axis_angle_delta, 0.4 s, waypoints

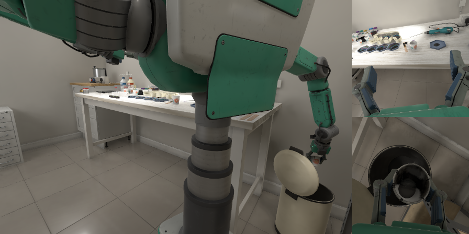R -45 -820 511, 19 -31 -93, -84 -54 0, 42. L 412 94 1053, 48 -86 -19, -87 -49 2, 116. Base. Camera -340 353 974, 81 -53 -23, -55 -84 1

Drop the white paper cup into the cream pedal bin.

right position: -0.2 0.6 -8.3; rotation: 0.48 0.30 0.82 7.0; gripper: 4.2
left position: 0.0 0.0 0.0
base: 0.0 0.0 0.0
